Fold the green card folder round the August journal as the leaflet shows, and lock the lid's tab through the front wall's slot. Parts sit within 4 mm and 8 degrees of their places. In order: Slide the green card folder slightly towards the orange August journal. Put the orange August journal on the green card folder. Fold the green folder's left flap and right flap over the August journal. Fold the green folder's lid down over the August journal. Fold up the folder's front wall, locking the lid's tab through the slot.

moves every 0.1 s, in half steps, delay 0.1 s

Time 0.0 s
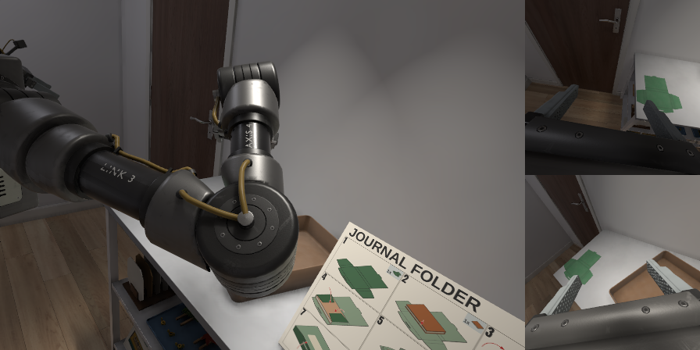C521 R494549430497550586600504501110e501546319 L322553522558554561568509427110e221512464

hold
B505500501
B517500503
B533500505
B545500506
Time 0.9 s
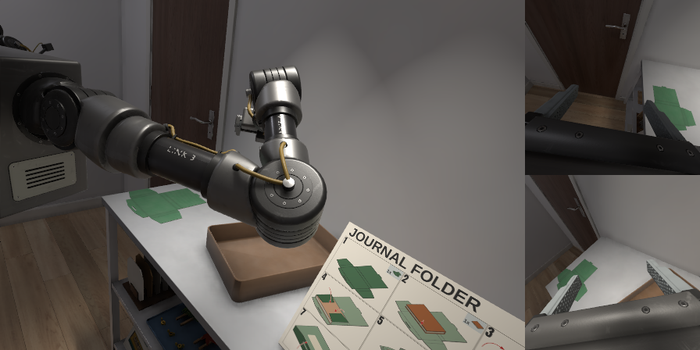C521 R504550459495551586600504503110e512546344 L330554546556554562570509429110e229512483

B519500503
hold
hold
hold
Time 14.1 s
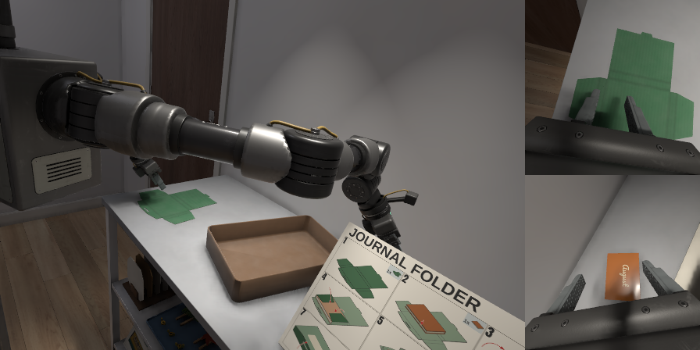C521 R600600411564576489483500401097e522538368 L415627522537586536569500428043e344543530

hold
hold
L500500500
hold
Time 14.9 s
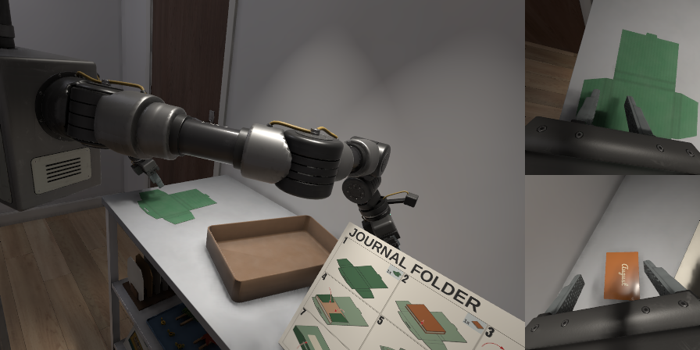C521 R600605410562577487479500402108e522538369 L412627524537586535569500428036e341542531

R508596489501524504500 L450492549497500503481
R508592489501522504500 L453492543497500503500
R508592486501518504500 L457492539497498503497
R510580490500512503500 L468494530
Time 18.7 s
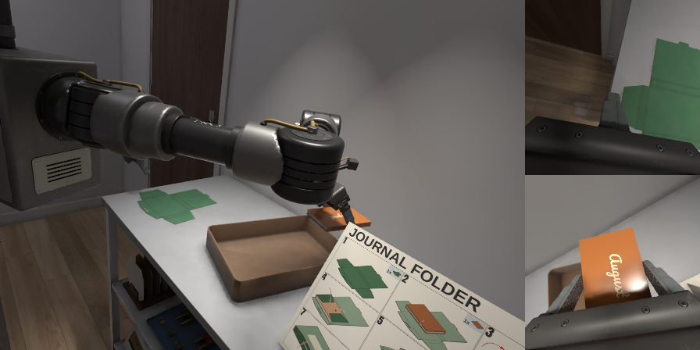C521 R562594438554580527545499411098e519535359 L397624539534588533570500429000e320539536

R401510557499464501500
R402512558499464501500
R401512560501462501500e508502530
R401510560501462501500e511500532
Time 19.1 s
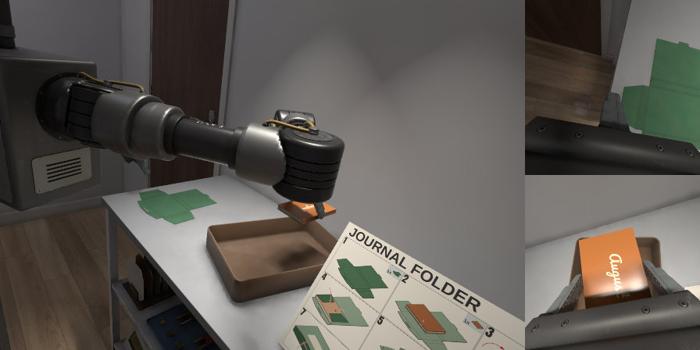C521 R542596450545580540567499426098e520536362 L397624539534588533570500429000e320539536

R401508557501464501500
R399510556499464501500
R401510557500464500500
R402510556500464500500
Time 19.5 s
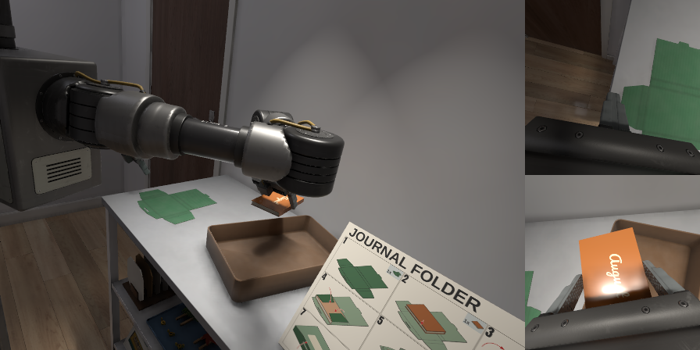C521 R522598462533580550584500446098e522537371 L397624539534588533570500429000e320539536

R403510554500464500500
R402508553501464501500
R402510553501464501500e503508566
R402512553500462500500
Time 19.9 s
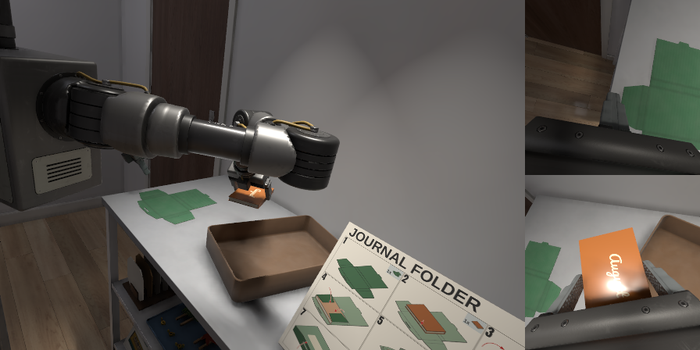C521 R501601473519580557595499469098e524540384 L397624540534588533570500429000e320539536

R401516551500462500500
R402520550499462501500
R405524547500462500500
R405526544501462501500
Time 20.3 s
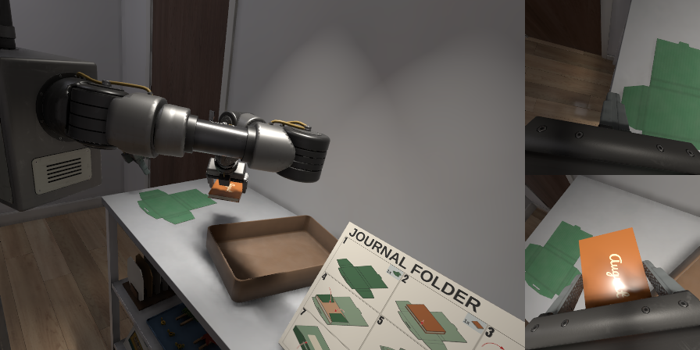C521 R481604484503580560600500496098e523543400 L397624540534588533570500429000e320539536

R406530540501462501500
R409532540500462500500e480530564
R409534540500462500500e476530566
R410534538500462500500e472534564
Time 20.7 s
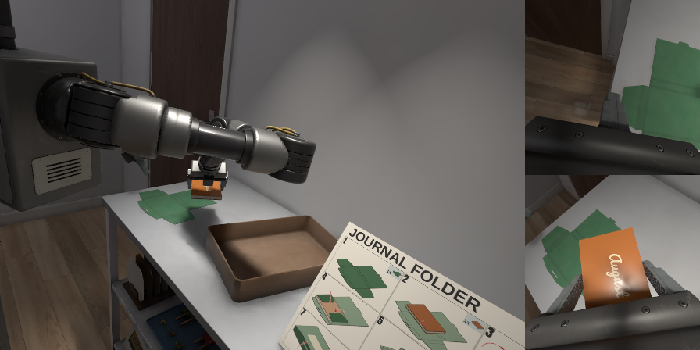C521 R461611493486580558597500523098e519550414 L397624539534588533570500429000e320539536

R409534537501462501500e467536563
R410532536501462501500
R412534537500462500500
R412540537500462500500
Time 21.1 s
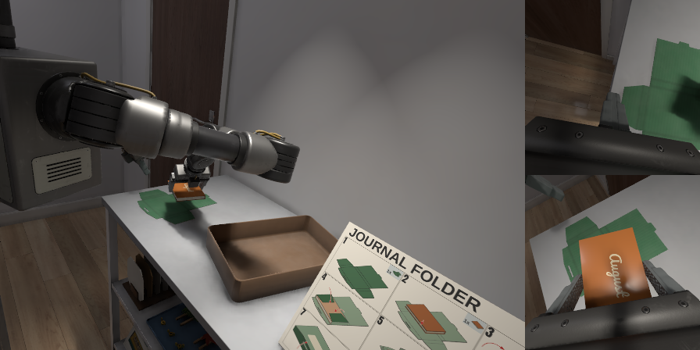C521 R442618501471580552587500549098e513557428 L397624540534588533570500429000e320539536

R416548536500464500500
R441556524500476500500
R468560511500486500500
R490538502
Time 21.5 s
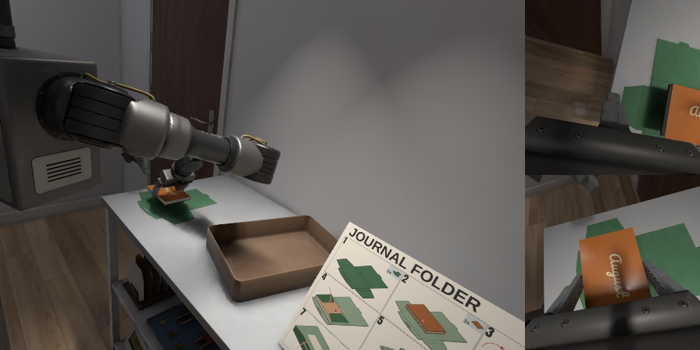C521 R426629508459580543572500569098e503565440 L397624540534588533570500429000e320539536

hold
R501500499
hold
R500502500
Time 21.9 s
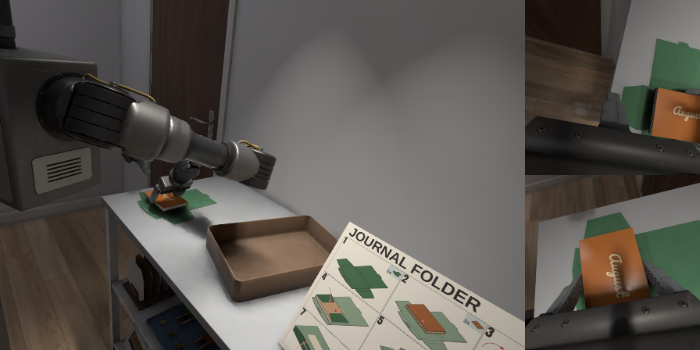C521 R424634509458580543571500570098e501568440 L397624539534588533570500429000e320539536

R501512501
R501522499
R500522500
R500516500501502501512
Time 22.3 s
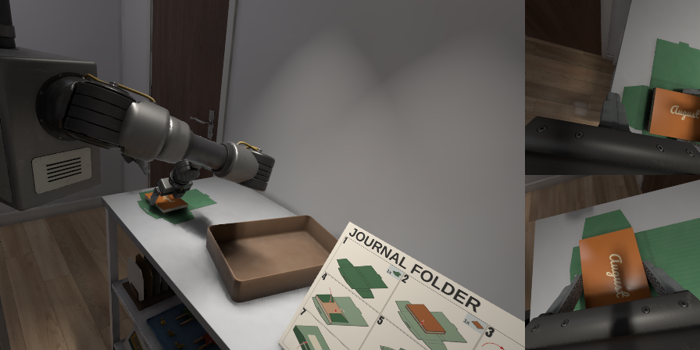C521 R424636509458580542571500571098e501570440 L397624540534588533570500429000e320539536

R500510500
R501504499500500500500
hold
hold
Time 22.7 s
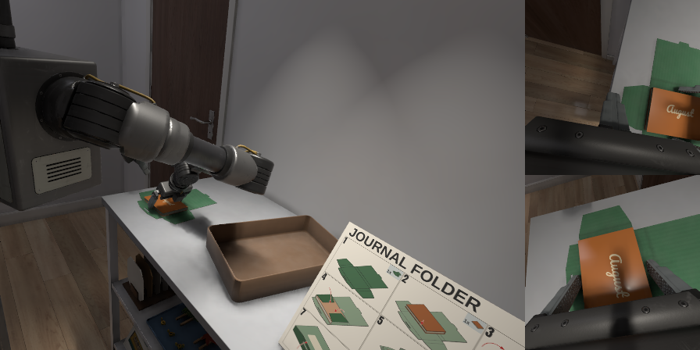C521 R424639509458580543571500570110e501572439 L397624540534588533570500429000e320539536

hold
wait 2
R500486500
R500472500
R500460500
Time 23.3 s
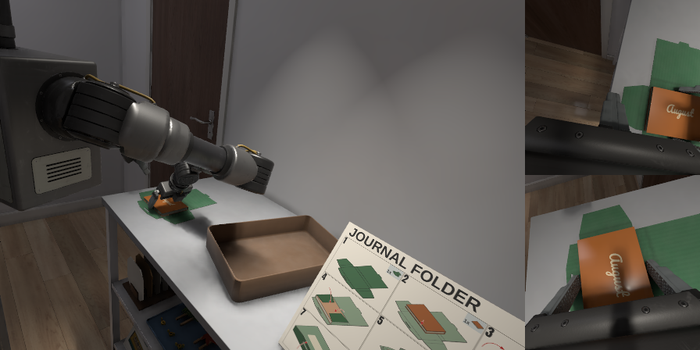C521 R424638509458580543571500570110e501571439 L397624540534588533570500429000e320539536

R500462497500502500490 L500500500
R510474493497516500500 L504508499
R520490485497530500481e511488491 L510516496
R525498483497536500500e508496489 L511520494
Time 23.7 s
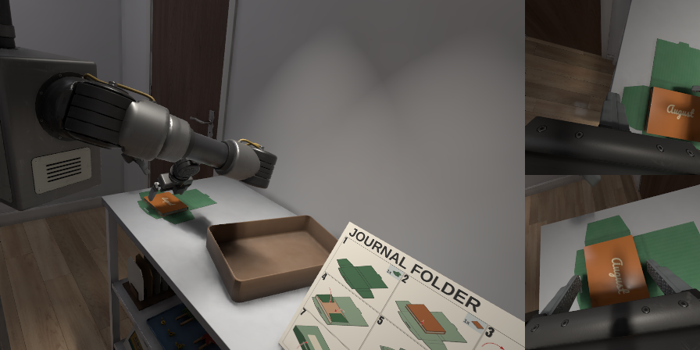C521 R425631508460580544574500567108e502567440 L397625540534588533570500429000e320539536

R527500481496538499488 L511520494
R525500480494538500500 L508520497
R525502480494538500490 L507520498
R527502481496540499500 L506520497
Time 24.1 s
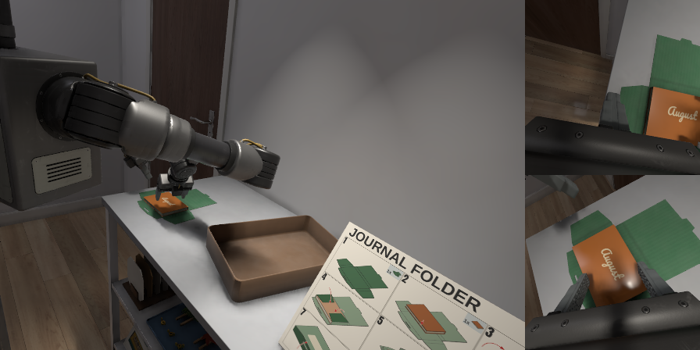C521 R430630504473581551589502545081e504567438 L400629539534588533570500429000e323543535

R527500481496538499490 L506518497e507510498
R525500480497538500500 L501518499e507504498
R525500480497538500490 L500516500e501510499
R526500478494538500500 L500514500e497512500
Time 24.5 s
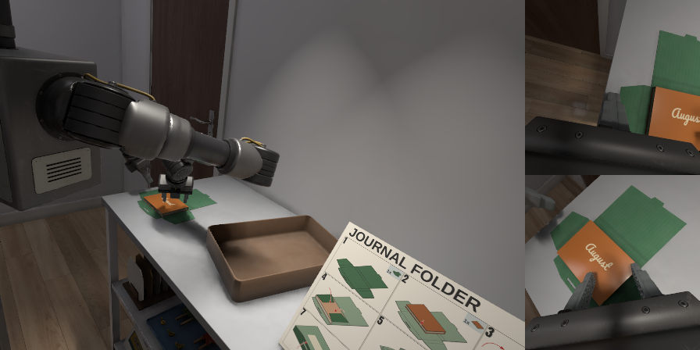C521 R436631500487583554598503518061e503566439 L400633538534588533570500429000e324545535

R525500477494538500491e481460546 L500514500e499508499
R526500478496540499500e471442561 L499512499e501508499
R526500478496540499490e462430569 L500510500
R526500478493540499500e457428570 L500510500
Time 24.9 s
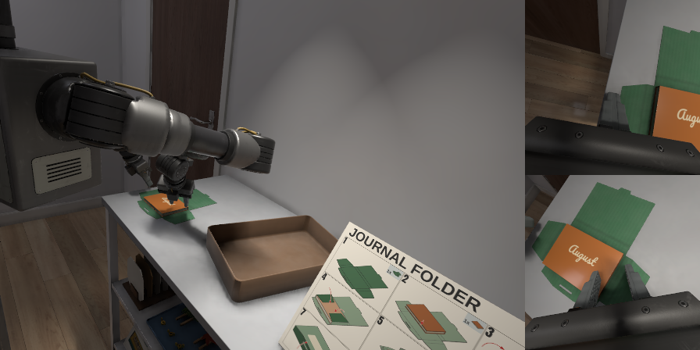C521 R441631495502584554599504490042e500559447 L401636538534588533570500429000e324547535

R526500478493538499490e449424567 L500508500
R526500475493538499500e445426563 L499508499
R526500475496538499490e437432556 L499506499
R526500475496540499500e435434554 L500506500
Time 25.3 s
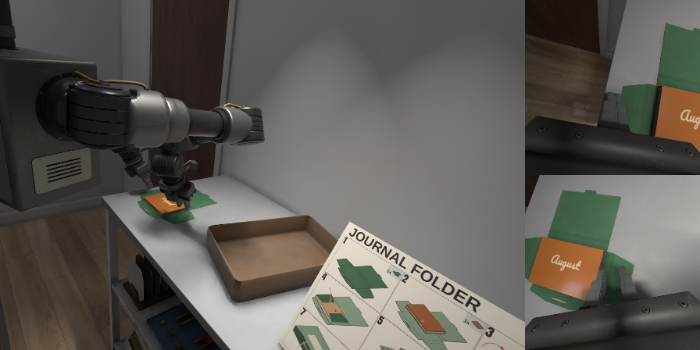C521 R447631491516586548593503464022e491544460 L401638538534588533570500429000e324549534

R526502475493540499495e436436546 L500506500
R525506474493540499500e440450536 L500506500
R525514474494538500495e454472528 L500504500
R518530481497528500500e473508516 L500504500
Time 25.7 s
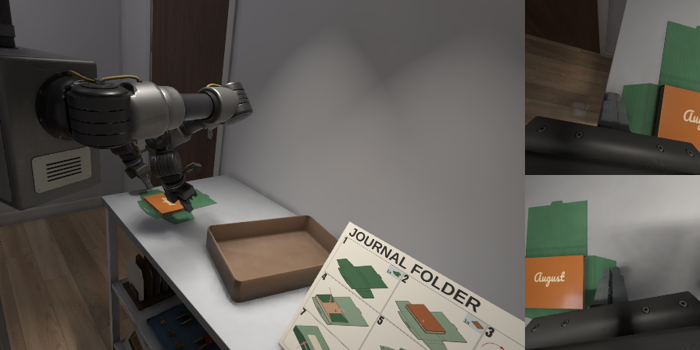C521 R452631486528588539579501439003e478532469 L401639538534588533570500429000e324549534

R510542490497514500500e493532507
R504542496497506500500 L501504499
R501530499
R500514500
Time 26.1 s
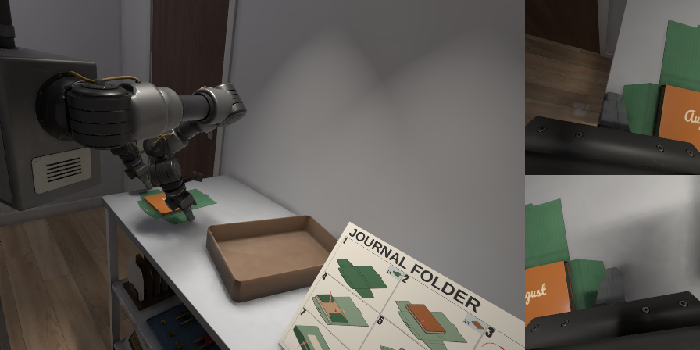C521 R455639483533588533570500429000e475536471 L400640538534588533570500429000e324550534

hold
hold
R496504504 L507504496
R490502507 L511502491
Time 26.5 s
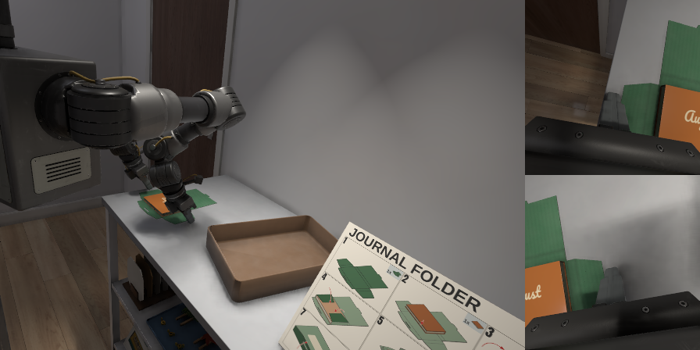C521 R455640483534588533570500429000e475537471 L400640538534588534570500429000e324550534

R489502509 L513502490497500500500
hold
hold
R497500506 L503500500
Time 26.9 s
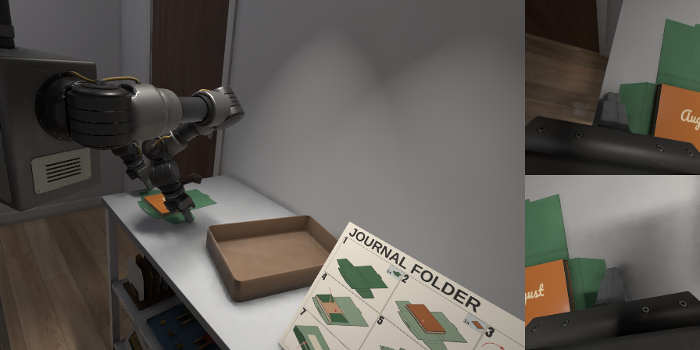C521 R454640484534588533570500429000e474537472 L402640537533588533570500429000e326550534

hold
R499498504 L503498500
R497496503 L504496499
R497494503 L503494497
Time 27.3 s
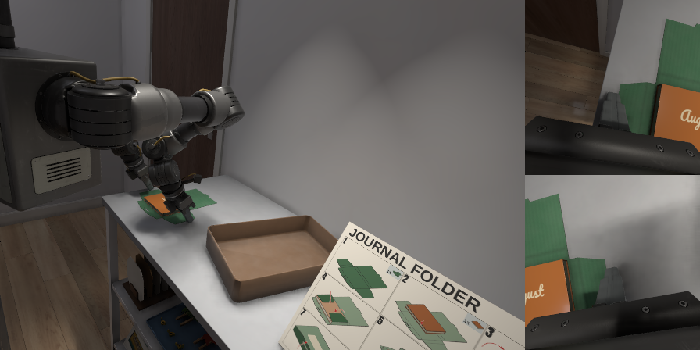C521 R454640484534588532570499429000e474537472 L402640537533588533570500429000e326550534

L503494497
R497496503
R499496501 L501496499
hold
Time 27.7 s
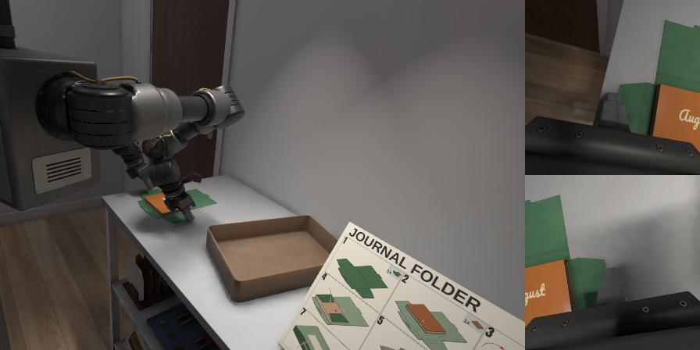C521 R454639484534588532570499429000e474537472 L402639537533588533570500429000e326549534

R500498500 L500498500
R500500497 L499500501
R501504496 L497506503
R503508497 L497510503
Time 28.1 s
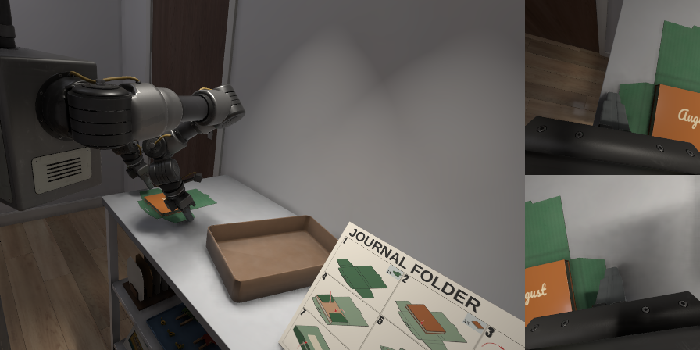C521 R454639484533588533570500429000e474536472 L402639537534588533570500429000e326549534

R499506501 L501506499
R496502504 L504500496
R496498504 L504498496
R497494503 L503494497
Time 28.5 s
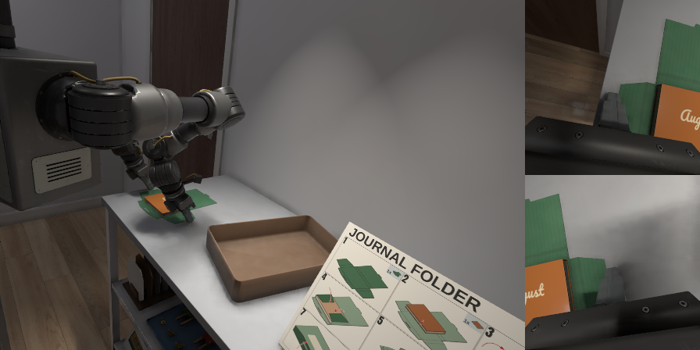C521 R454640484533588533570500429000e474537472 L402640537533588533570500429000e326550534

R497490503 L503490497
R497486503 L503486497
R497484503 L504484496
R496482504 L504482496
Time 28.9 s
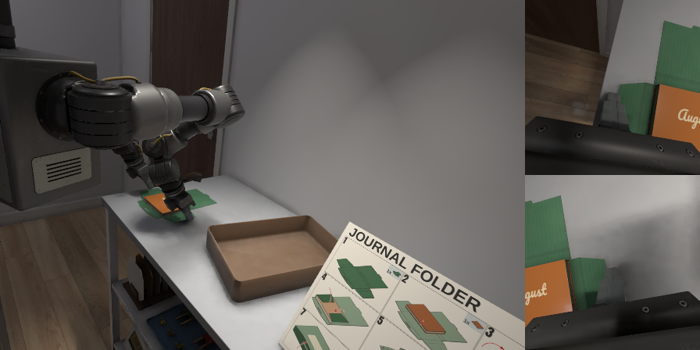C521 R454638484534588532570500429000e474536472 L402638537533588533570500429000e326549534

R496482504 L506482494
R494480506 L506480494
R493480507 L507480493
R492478509 L508480491
